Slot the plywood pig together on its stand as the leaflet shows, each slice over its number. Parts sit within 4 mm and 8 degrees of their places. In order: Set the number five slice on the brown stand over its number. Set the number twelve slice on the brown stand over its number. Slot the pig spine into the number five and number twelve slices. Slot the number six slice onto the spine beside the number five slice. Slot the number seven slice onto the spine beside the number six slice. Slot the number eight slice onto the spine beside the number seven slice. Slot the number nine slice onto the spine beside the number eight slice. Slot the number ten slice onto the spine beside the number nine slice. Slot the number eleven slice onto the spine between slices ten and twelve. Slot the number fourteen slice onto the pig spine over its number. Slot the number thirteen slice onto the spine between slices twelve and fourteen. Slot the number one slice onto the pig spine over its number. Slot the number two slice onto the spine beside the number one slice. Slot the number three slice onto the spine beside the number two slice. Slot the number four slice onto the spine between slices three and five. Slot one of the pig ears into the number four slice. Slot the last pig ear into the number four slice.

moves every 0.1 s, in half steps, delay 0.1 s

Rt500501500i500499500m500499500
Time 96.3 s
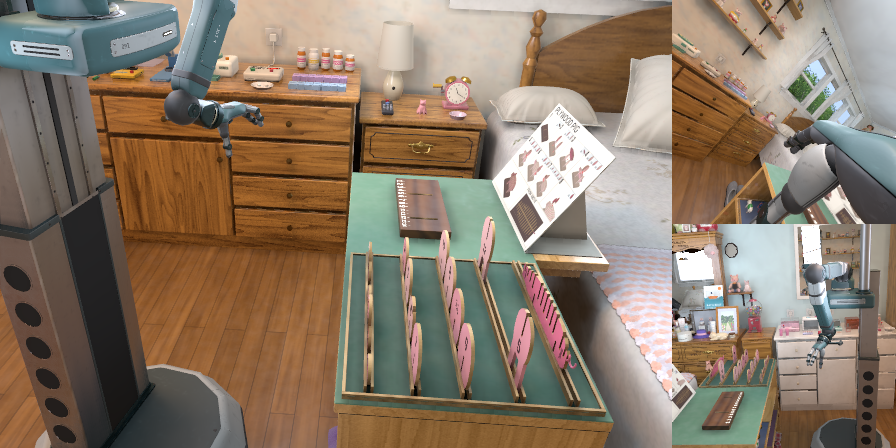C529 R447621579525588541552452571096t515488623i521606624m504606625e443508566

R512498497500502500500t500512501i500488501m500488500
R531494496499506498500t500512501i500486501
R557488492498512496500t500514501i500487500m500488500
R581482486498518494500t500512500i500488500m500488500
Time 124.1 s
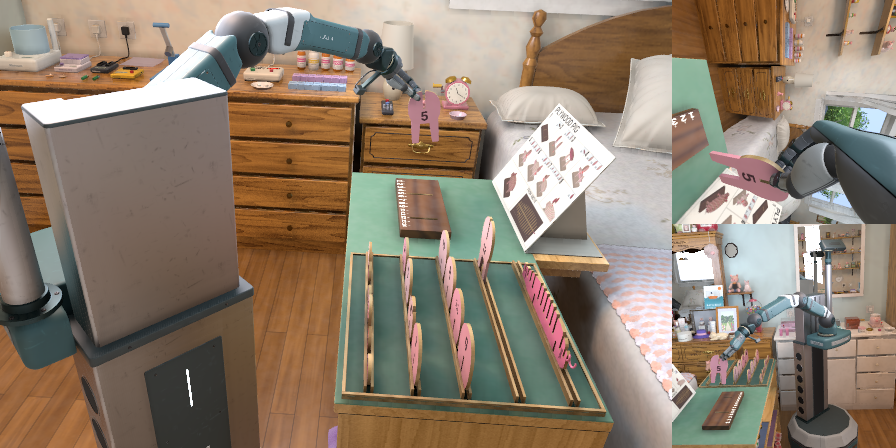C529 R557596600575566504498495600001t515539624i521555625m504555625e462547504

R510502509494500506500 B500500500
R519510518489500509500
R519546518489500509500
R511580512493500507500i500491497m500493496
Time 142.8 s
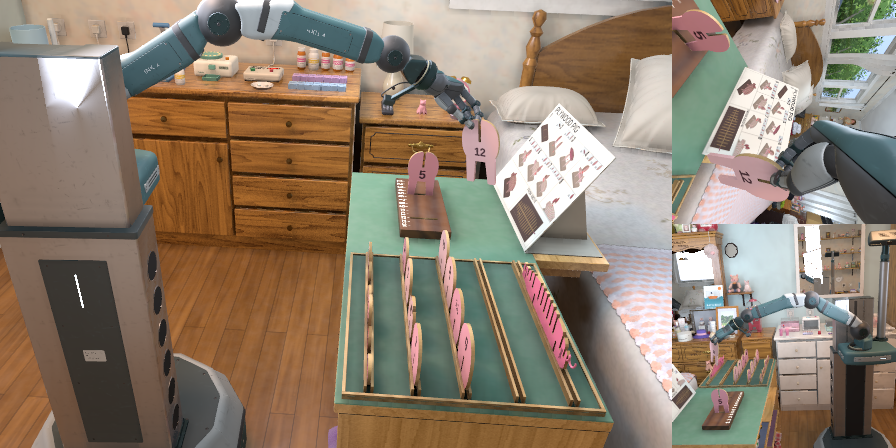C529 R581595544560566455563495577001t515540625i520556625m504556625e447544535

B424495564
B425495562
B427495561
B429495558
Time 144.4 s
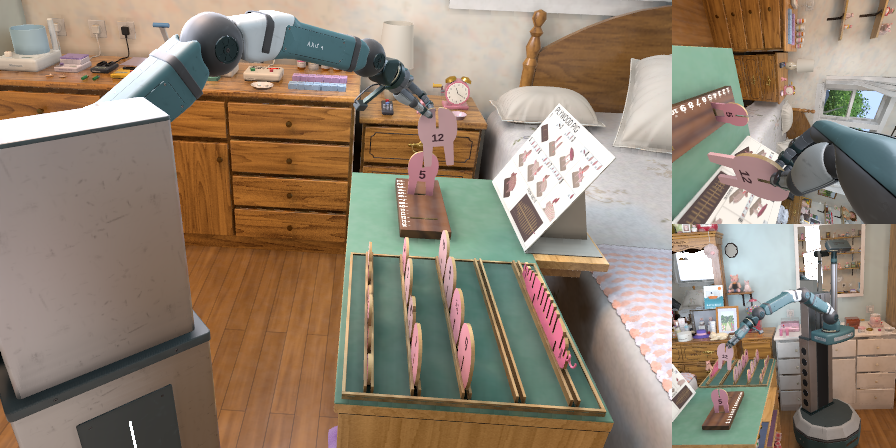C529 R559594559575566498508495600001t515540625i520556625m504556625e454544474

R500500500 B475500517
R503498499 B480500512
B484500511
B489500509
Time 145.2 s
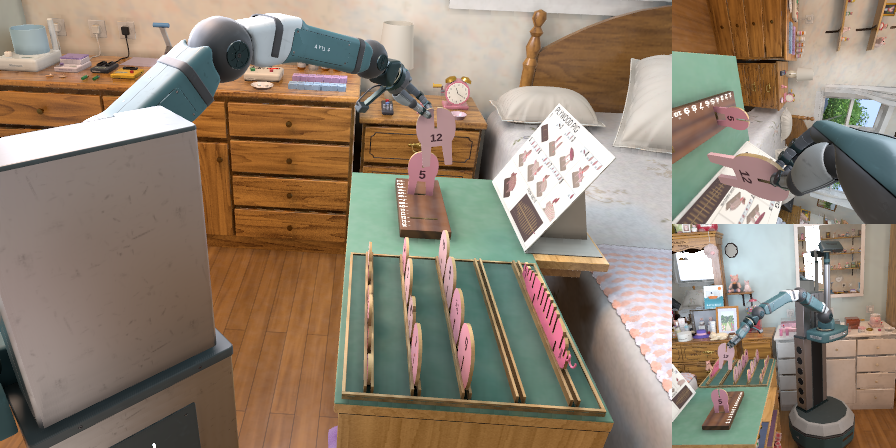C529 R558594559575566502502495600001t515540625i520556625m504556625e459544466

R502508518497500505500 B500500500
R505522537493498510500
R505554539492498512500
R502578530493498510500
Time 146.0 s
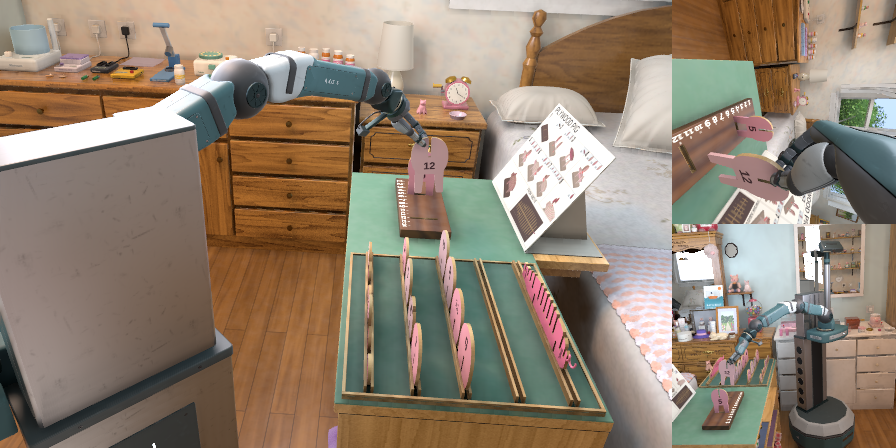C529 R558618566569572499501501600001t515540625i520556625m504556625e464561474

R500574500
R500550500
R498524499
hold
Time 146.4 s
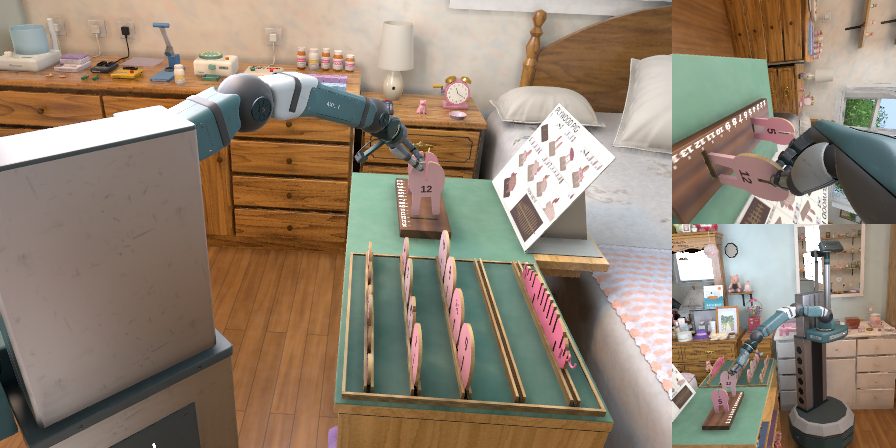C529 R559632566569572499501501600001t515540625i520556625m504556625e466568476

hold
hold
R498502499
hold
R498504499
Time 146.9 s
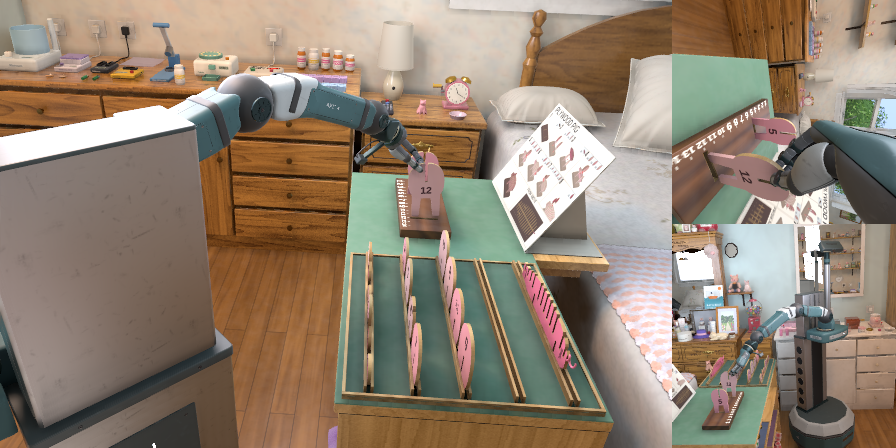C529 R558632566569572499501501600001t515540625i520556625m504556625e466568476

R500504500
R500508500
R500508500
R496508499
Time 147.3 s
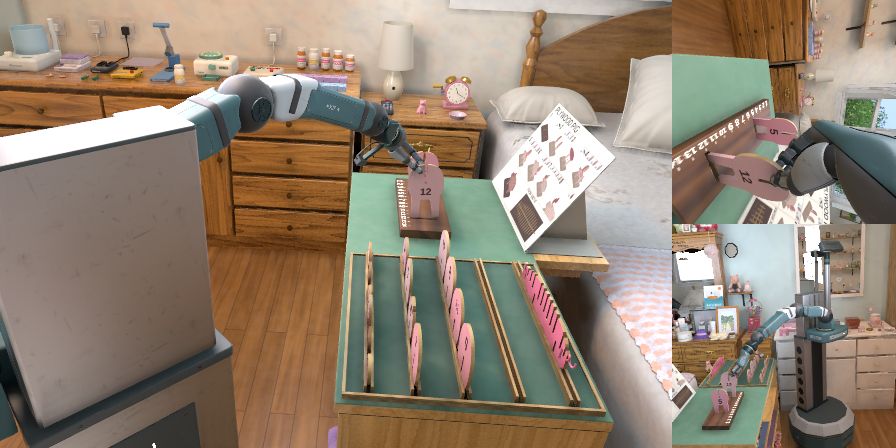C529 R558633566569572499501501600001t515540625i520556625m504556625e466568476

R494504498
R493502500
R494500501
hold
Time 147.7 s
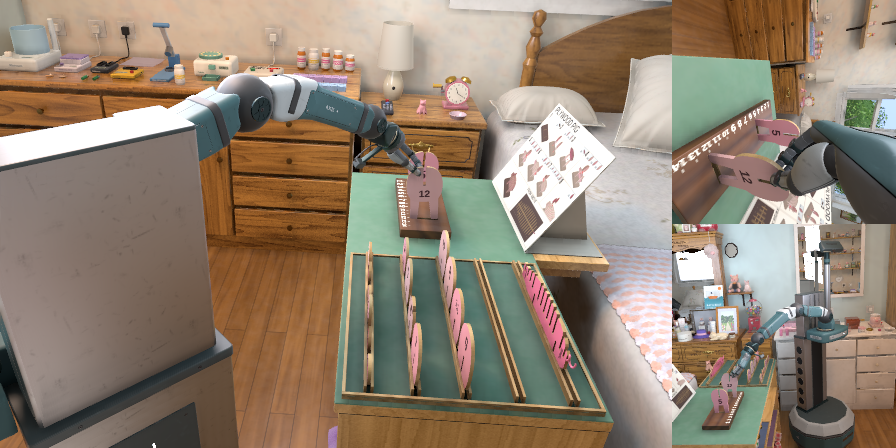C529 R557634566569572499501500600001t515540625i520556625m504556625e466567476

R498498499500500500500
hold
Rt500515494
R500500500
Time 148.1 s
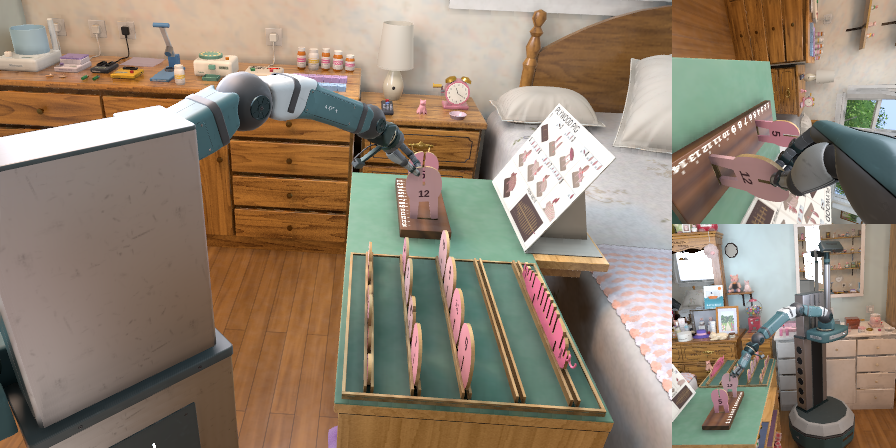C529 R557634566569572499501500600001t515540625i520556625m504556625e466567476

R499502502
R497504501
R497506501
R500508500
R507508500
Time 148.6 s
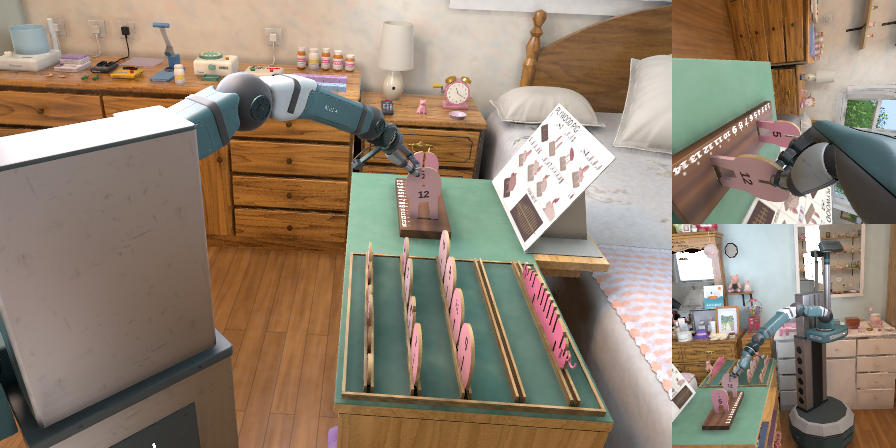C529 R557635566569572499501500600001t514540624i520556625m504556625e466567476

R513506499
R516506498500502500500
R514506500
R513504499
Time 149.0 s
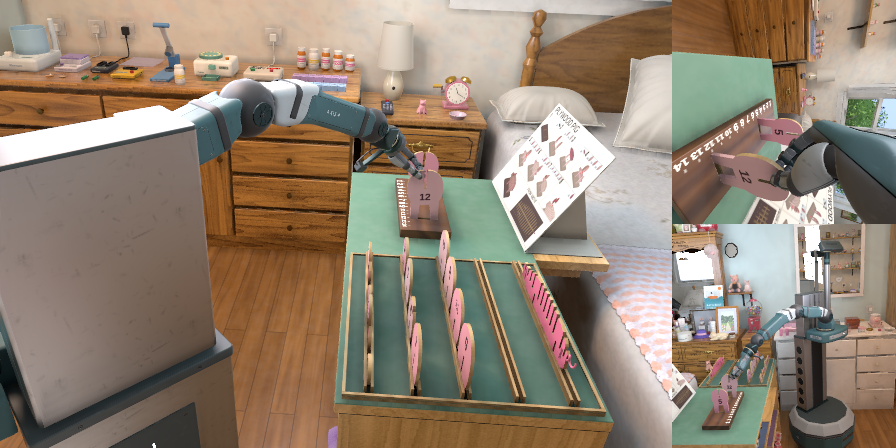C529 R559637566569572499501501600001t514540624i520556625m504556625e467571476

R510504499
hold
R503502499500500500500
hold
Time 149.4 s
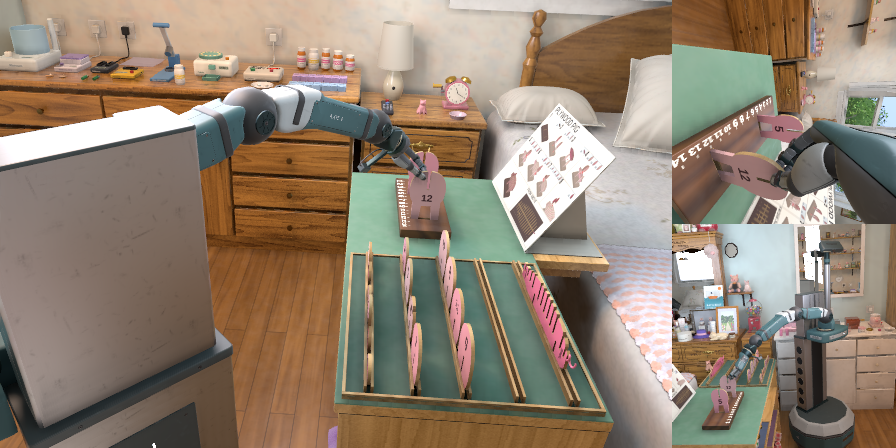C529 R561637566569572498502500600001t514540624i520556625m504556625e468573476

hold
R500502500t500508497i500495498m501496498
Rt501500500i500499500m500499500
R499502502t500498500i500502500m500502500
R496498502t500496500i500504500m499505500
R487482501500498500500t500491500i500509500m500509500
R477462502t501492500m500506500
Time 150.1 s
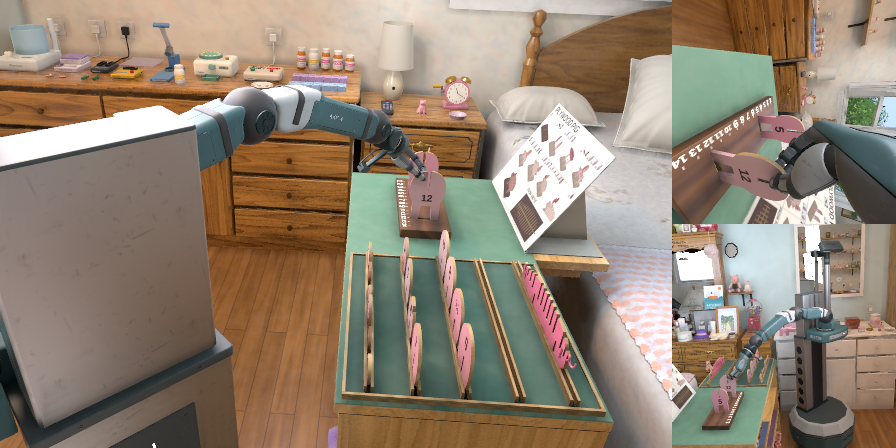C529 R560637566569572498502501600008t514536625i521559625m503560625e467573476

R477442499504502505500i500503500
R483436496507508512500t501498500
R494454487508514517500
R500478478509520523500
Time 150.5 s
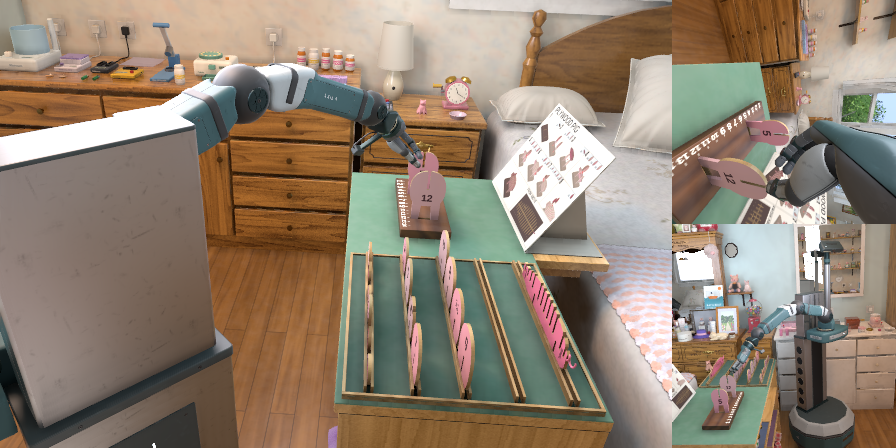C529 R556626566566575499505497600019t515530625i521564625m504564625e465564475

R503492473510522525500
R505494474511524524500
R503496473509524523500
R503496473509524523500
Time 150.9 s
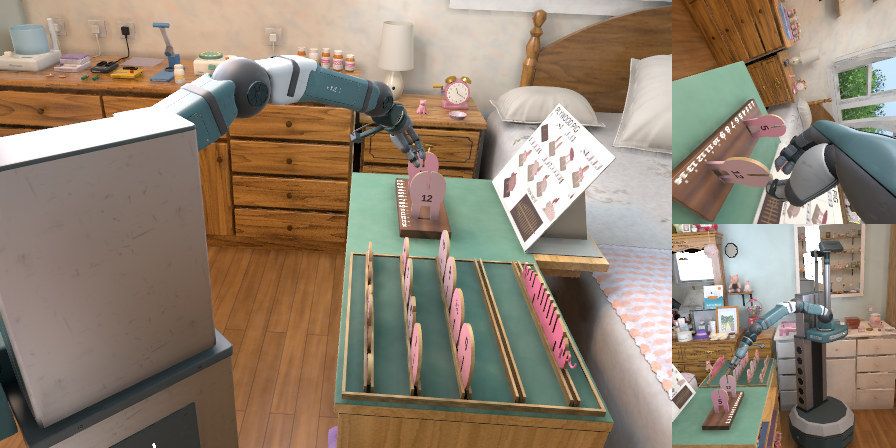C529 R556625560551586495522493597019t515529625i521564625m504564625e465560473

R502494475509524523500
R502494475509524523500
R502496475510524521500
R502496475510526521500
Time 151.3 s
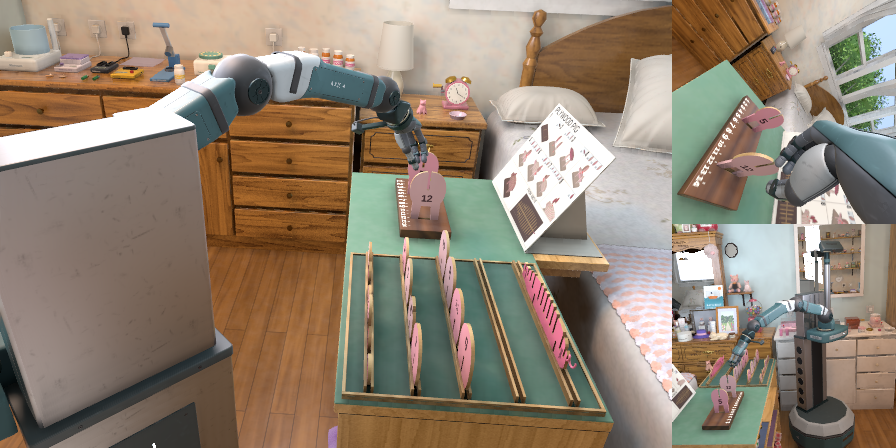C529 R556624555535593494540491591019t515529625i521564625m504564625e466559471

R504496476510526521500
R504496476507526522500
R504496476507526522500
R504496476508526520500
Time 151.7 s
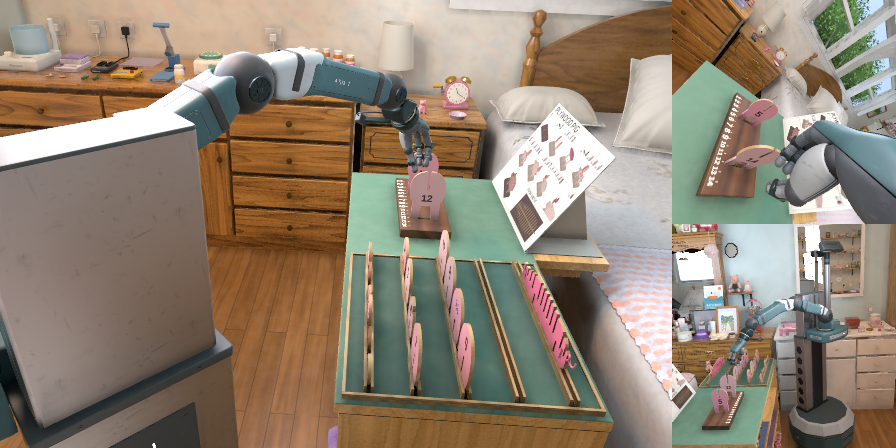C529 R556623550519598495557493582019t515529625i521564625m504564625e467557469

R504496476510526518500
R503498478508526517500
R502498479506522516500
R501498484506518513500
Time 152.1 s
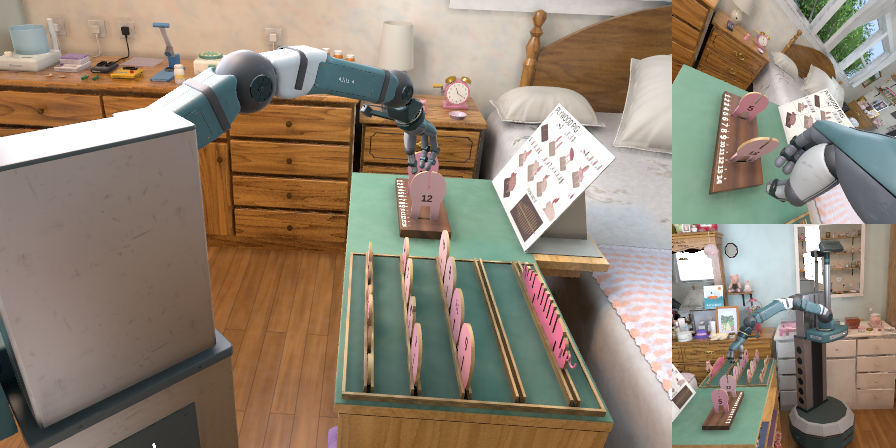C529 R556623546505600499572497569019t515529625i521564625m504564625e468556467

R501498491503510507500
R502500497501504503500
hold
R500500500
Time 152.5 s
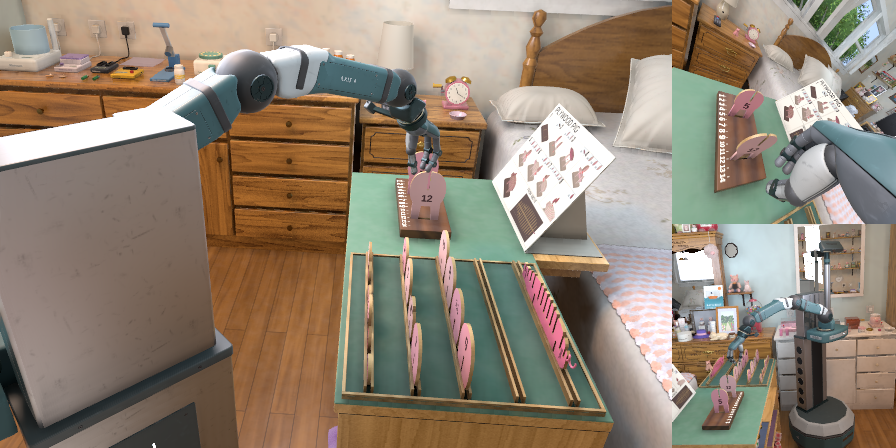C529 R556623544501600501577499564019t515529625i521564625m504564625e469556466

B500500499
B500500493
B500500481
R501500498 B500500466
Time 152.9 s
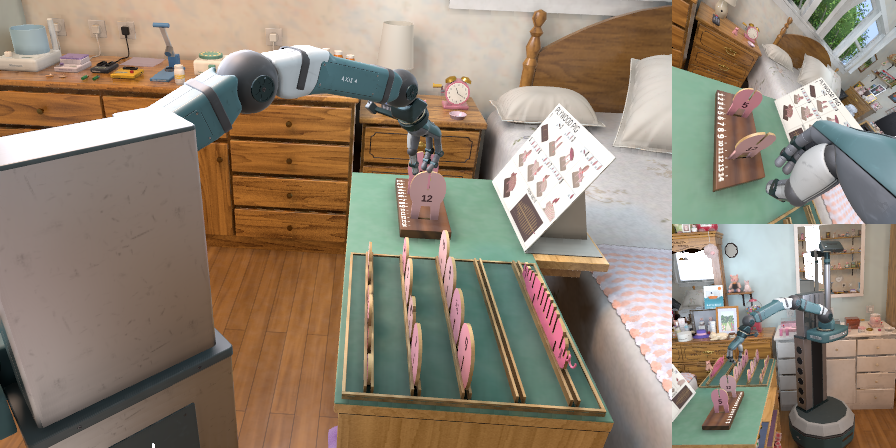C529 R557623543501600501577499563019t515529625i521564625m504564625e469556466

R502500497 B500500453
B500500443
R501500498 B500500434
B500500427
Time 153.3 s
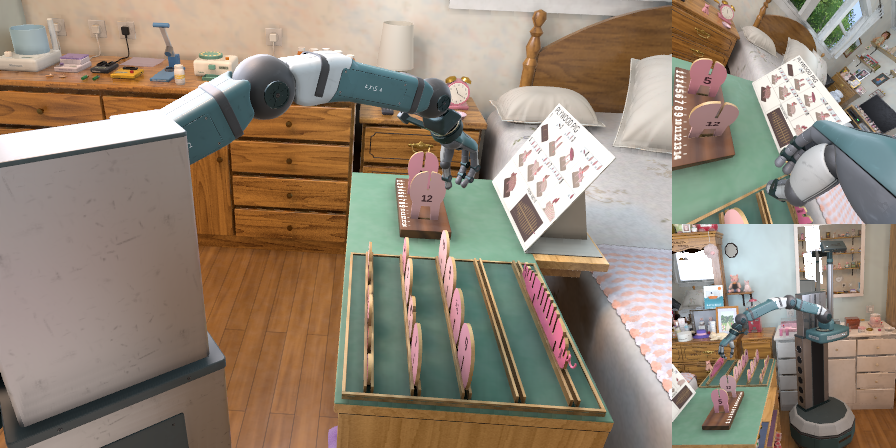C529 R576623521501600500586499552019t515529625i521564625m504564625e477556459

R501500498 B500500422
B500500421
B500500423
B500500428
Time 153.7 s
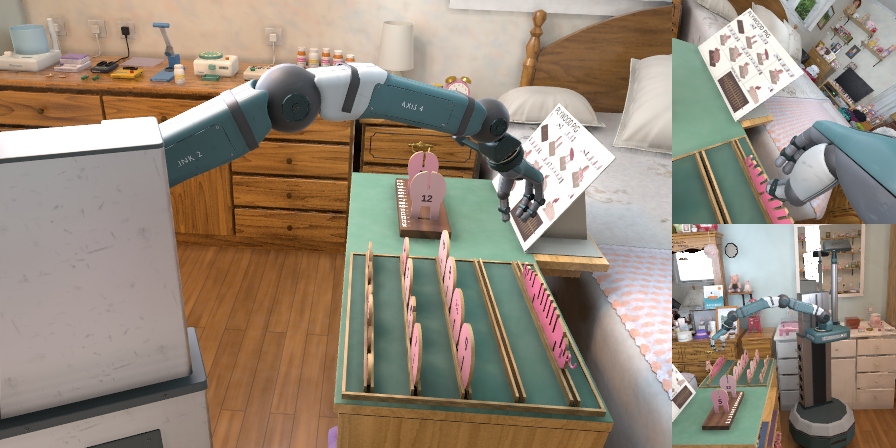C529 R598623483501600500595499531019t515529625i521564625m504564625e487556445

B500500433
B500500443
B500500454
R500498502 B500500467
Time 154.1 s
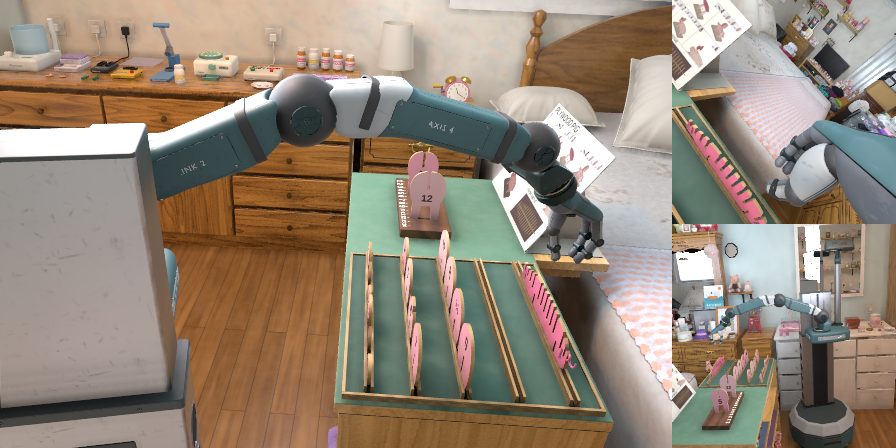C529 R609623449501600500599499513019t515529625i521564625m504564625e494556431

B499500480
R498500502 B502500492
R498500502 B511500495
B525500492
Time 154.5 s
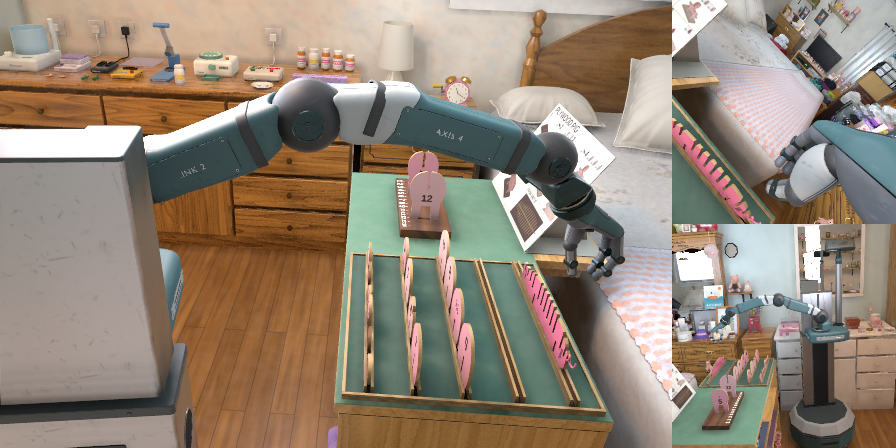C529 R611623440501600500600499508019t515529625i521564625m504564625e495556427

B539499486
B550499482
B558499479
R500500500 B562499478
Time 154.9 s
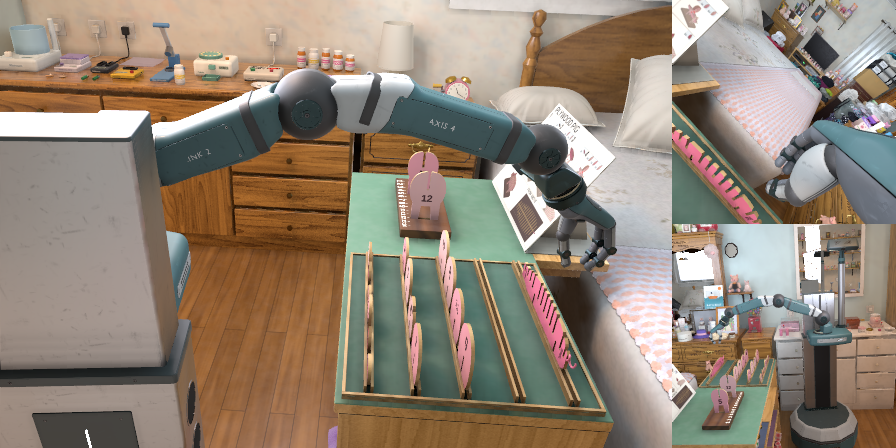C529 R611623449501600500600499504019t515529625i521564625m504564625e495556438

B562499477
B557499479
B548499481
R500500500 B537499485
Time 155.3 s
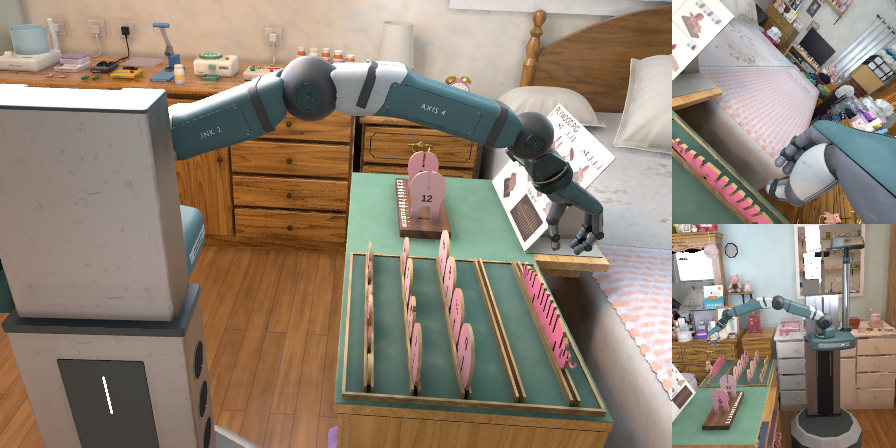C529 R612623461501600500600499497019t515529625i521564625m504564625e495556458

B523500492
hold
hold
hold
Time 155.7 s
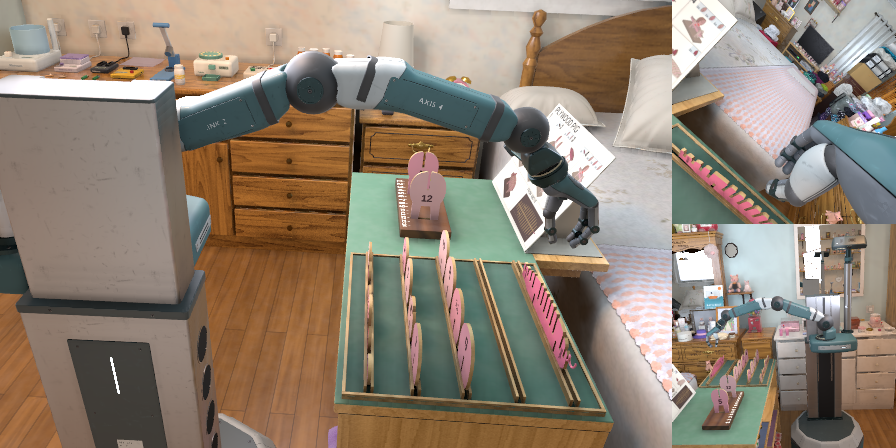C529 R612623466501600500600499496019t515529625i521564625m504564625e495556467

hold
hold
R500500498
hold
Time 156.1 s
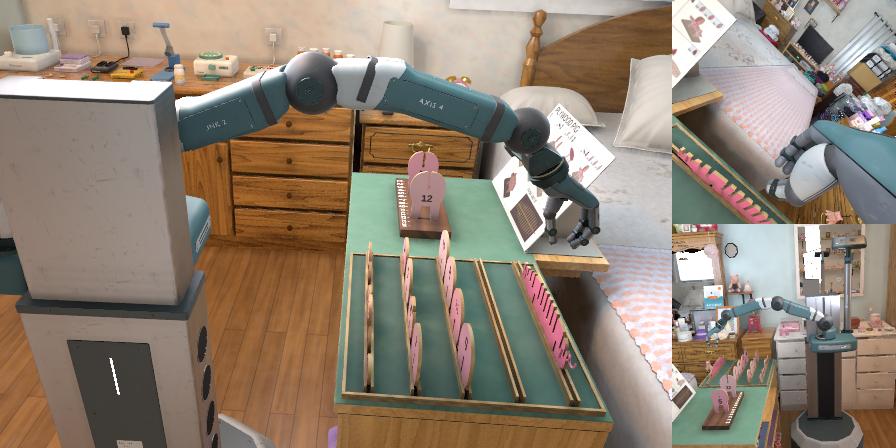C529 R612623465501600500600499495019t515529625i521564625m504564625e495556467

hold
R500526500t500498500i501502501m501502500
R500554498t500497500i501503501m501503500
R499584496i500503500
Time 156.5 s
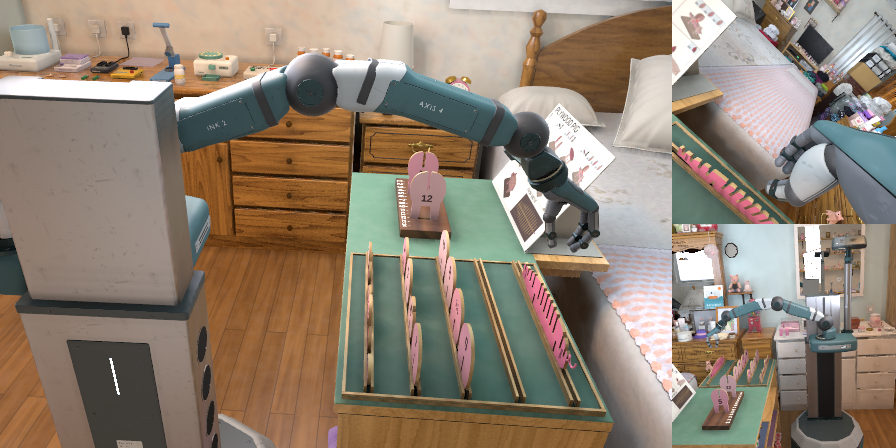C529 R612626465501600500600499495021t515529625i521565626m504565625e495556467

R499596496m500501500
R497598496
R500586498
R500572500
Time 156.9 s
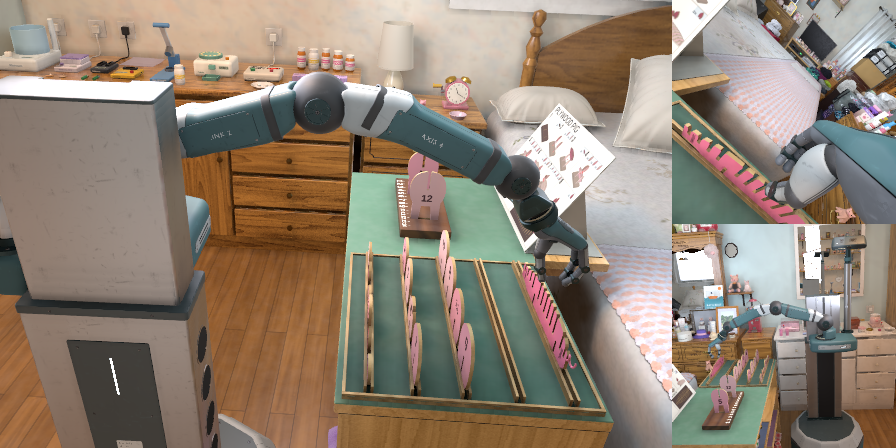C529 R612645464501600500600499495025t515527625i521567625m504567625e498564466

R500564500
R500558500
R500554500
R500532500
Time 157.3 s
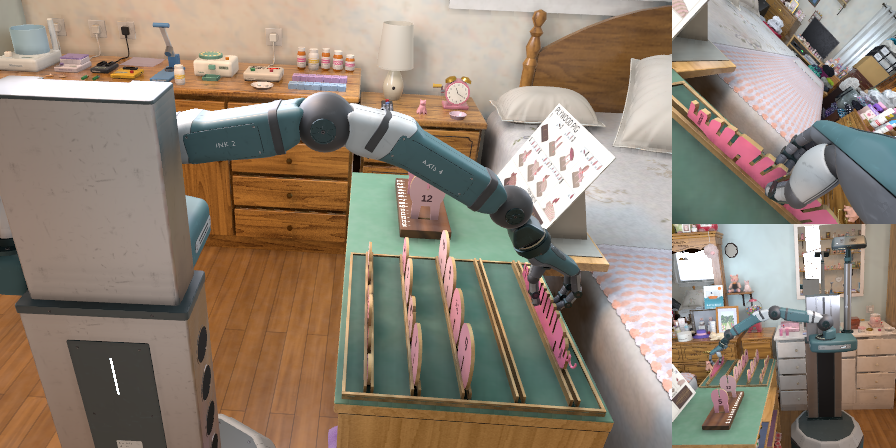C529 R612659464501600500600499495025t515527625i521567625m504567625e501572466

R500510500
hold
hold
R498506500t500506500i500495500m500495500
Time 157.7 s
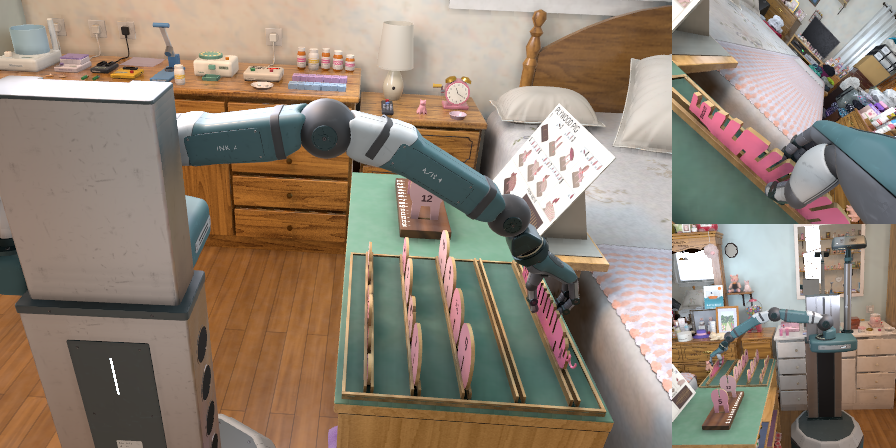C529 R612661464501600500600499495025t515527625i521567625m504567625e501574466

R498514500500500502500
R498516500t500506500i500495500m500495500
R500512500t500505500i500495500m500494500
Rt500505500i500495500m500495500
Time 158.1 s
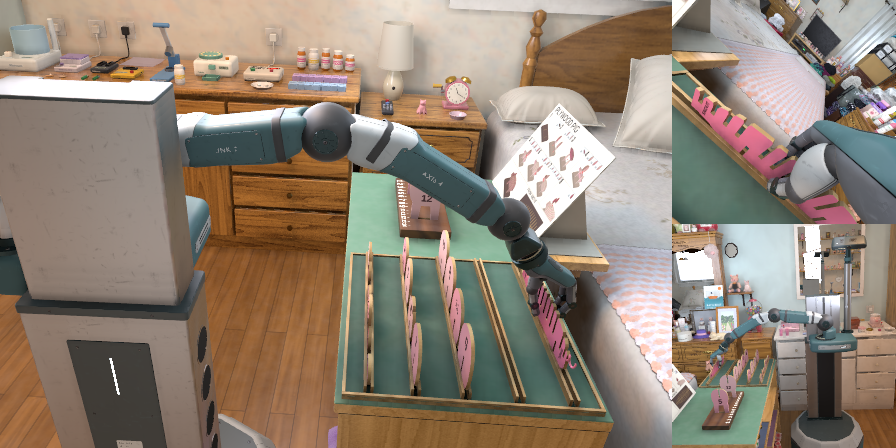C529 R612664464500600500600500495014t515533625i521562625m504562626e502576466

Rt500505500i500495500m500494500
Rt500506500i500495500m500494500
Rt500506500i500495500m500494500
Rt500501499i500494500m500499499
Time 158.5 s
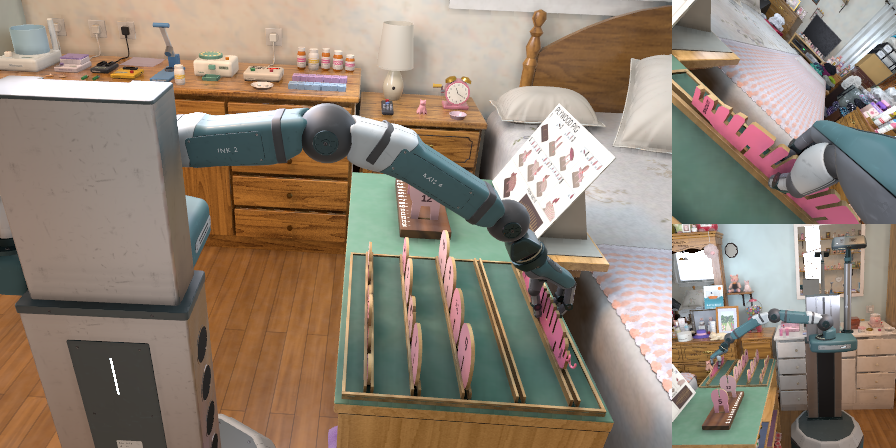C529 R612664464500600500600500495003t515537625i521556626m504555626e502576466

Rt500507498i500497499m500497498
Rt501513495i500494497m500496497
Rt502519493i499491495m500494497
Rt502519493m500493497
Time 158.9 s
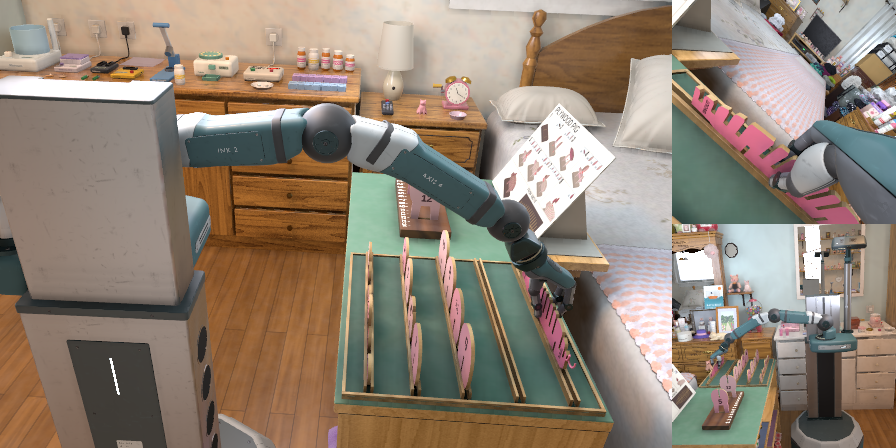C529 R612664464500600500600500495001t515538625i521555626m504555626e502576466

R500498500i499490496
R500490500t502517494
R500478500
R498462500
